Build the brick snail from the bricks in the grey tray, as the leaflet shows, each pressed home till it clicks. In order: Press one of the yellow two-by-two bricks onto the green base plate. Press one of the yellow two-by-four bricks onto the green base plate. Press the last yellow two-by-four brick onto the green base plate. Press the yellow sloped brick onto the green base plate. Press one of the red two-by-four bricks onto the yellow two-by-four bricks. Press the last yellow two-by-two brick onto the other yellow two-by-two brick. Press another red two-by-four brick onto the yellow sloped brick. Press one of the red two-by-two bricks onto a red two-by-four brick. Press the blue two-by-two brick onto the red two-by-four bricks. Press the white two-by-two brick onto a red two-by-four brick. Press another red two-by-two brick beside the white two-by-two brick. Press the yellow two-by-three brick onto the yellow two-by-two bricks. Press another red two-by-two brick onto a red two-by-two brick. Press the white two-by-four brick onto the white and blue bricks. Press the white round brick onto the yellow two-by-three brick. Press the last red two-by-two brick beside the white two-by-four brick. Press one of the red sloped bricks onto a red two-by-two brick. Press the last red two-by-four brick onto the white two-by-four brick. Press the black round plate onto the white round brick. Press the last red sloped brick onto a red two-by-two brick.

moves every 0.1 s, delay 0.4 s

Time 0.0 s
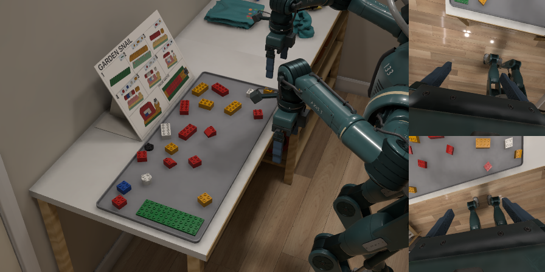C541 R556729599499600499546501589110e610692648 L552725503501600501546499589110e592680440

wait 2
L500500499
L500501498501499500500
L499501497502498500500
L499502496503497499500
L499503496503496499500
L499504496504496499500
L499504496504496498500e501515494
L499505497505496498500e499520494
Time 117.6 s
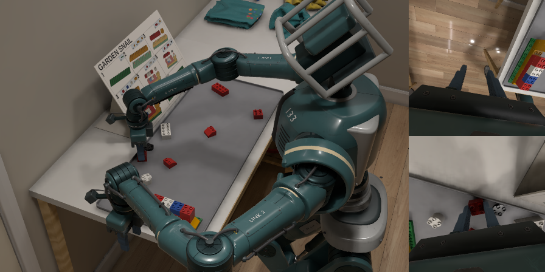C541 R449791570500600500490500600030e517723597 L455767463500600500543500590046e503707404

R515475449500513499500
R516482446500514500500
R517487446500514500500
R517492444500514500500
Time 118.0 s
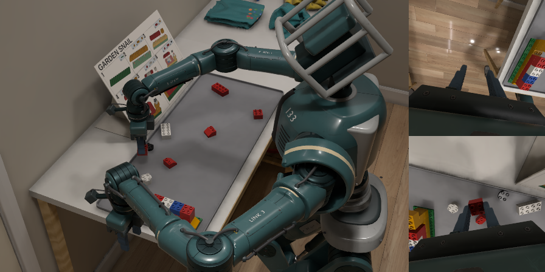C541 R452778558500600500501500600030e516716597 L455767463500600500543500590046e503707404

R517496445500515500500
R517500445500515500500
R516503448500513500500
R512508460500510500500
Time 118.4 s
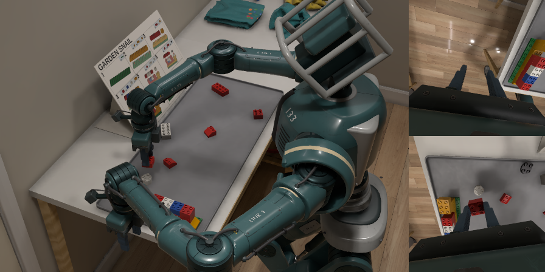C541 R460772532500600500524500597030e512713587 L455767463500600500543500590046e503707404

R507511475499507500500
R503508489
hold
hold
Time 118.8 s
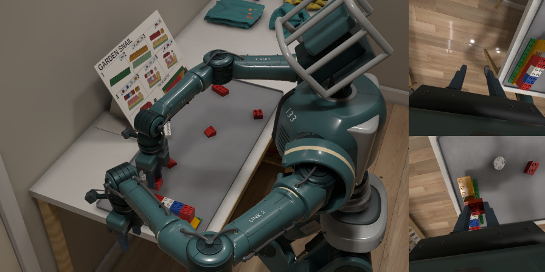C541 R466773513500600501539499592030e510714573 L455767463500600500543500590046e503707404

R498504500
R497508500
R498508501
R499505501
R499503501
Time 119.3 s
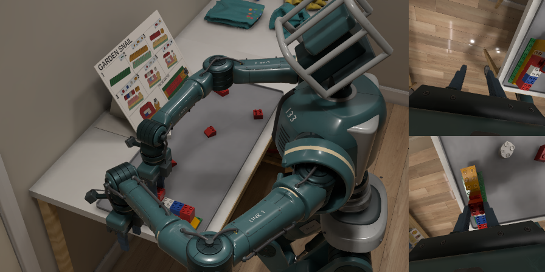C541 R466775511500600499542500591030e510715571 L455767463500600500543500590046e503707404

R499503500
R499505500
R499506500501500501500
R499508500
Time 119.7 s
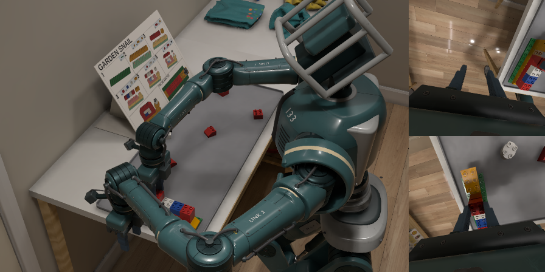C541 R466778511500600499542500591030e510716571 L455767463500600500543500590046e503707404

R499511500
R499513500
R499516500500500500500
hold
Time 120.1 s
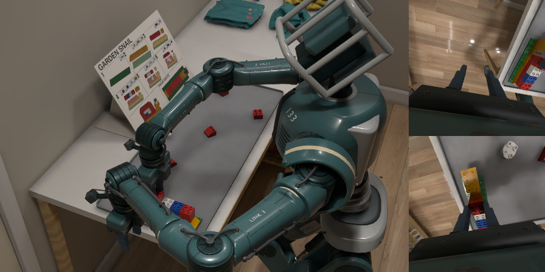C541 R466778511500600500542500591030e510717570 L455767463500600500543500590046e503707404

hold
R499510500 L498500500500510499500
R499504500500500500507 L499499500500521499500
R499502500 L500499500500532500500
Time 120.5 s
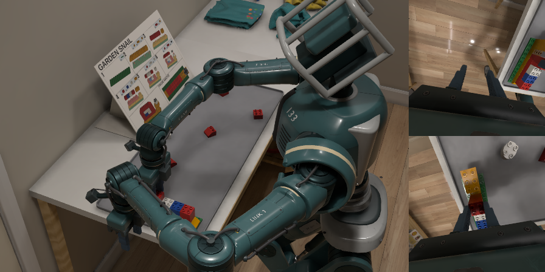C541 R466779511499600500542500591030e510717570 L455767463500600500543500590046e503707404

R499501500500500499511 L501499500500538500500
L501500500500534500500
R500498500500500500506 L500502500500524500500e500498500
R501486503500501501500 L500502500500513500500
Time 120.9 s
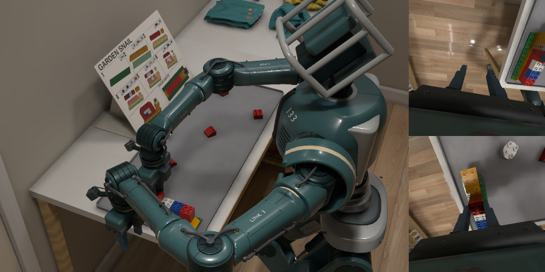C541 R466779511500600500542500591031e510717571 L455767463500600500566500575046e503708404

R501476509500503500500
R500476528500509500500
R500482547500515500500
R500491558500518500500
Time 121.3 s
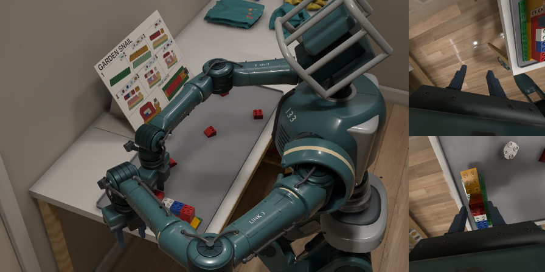C541 R466777511500600500543500590046e510715571 L455767463500600501589500546046e503707404

R501497559500519500500
R501501559500519499500
R501504559500519499500
R501507560500519500500
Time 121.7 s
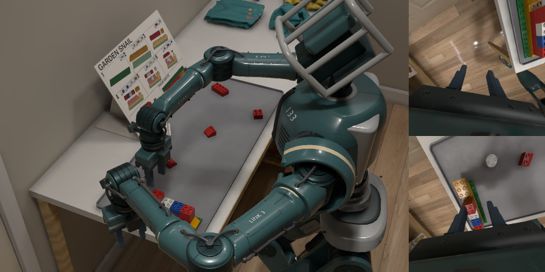C541 R466769525499600500556500583046e512711587 L455767463500600501589500545046e503707404

R501508560500519500500
R501510560500519500500
R501512558500519499500
R500514558501519499500
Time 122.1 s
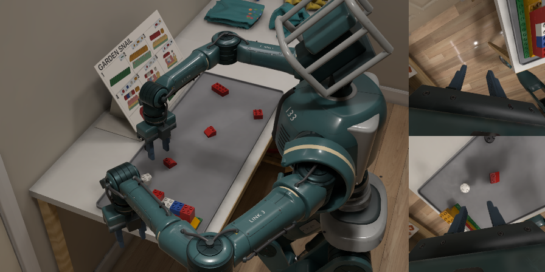C541 R466770553500600500579501561046e520712606 L455767463500600501589500545046e503707404

R500516558501519500500
R501521555500518500500
R501524551500516500500
R500524536500511500500
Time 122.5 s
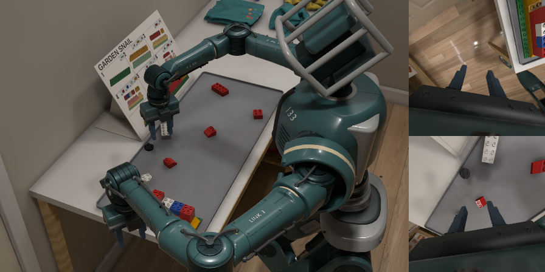C541 R466775579500600500593500537046e529714619 L455767463500600501589500545046e503707404

R500522522501507500500
R500514510
R500505503500501501500
hold
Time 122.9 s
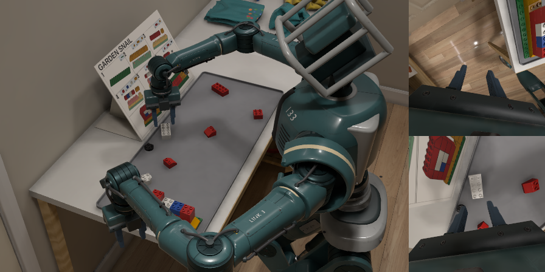C541 R467784599500600499599500515046e536718625 L455767463500600501589500545046e503707404

R500500499500500500500
hold
hold
R500508500
